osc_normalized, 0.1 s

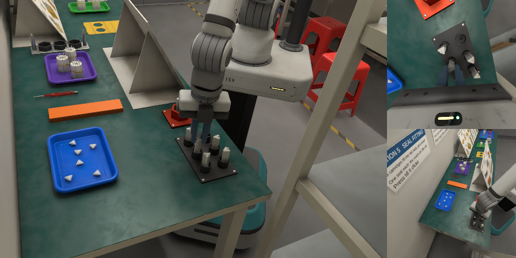R 510 -81 72, 0 0 -100, -29 96 0, 15. Camera 1114 -19 579, -77 -10 -62, -20 97 10

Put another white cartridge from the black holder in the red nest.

[-0.030, -0.019, 0.096, 0.000, 0.003, -0.013, 0.81]
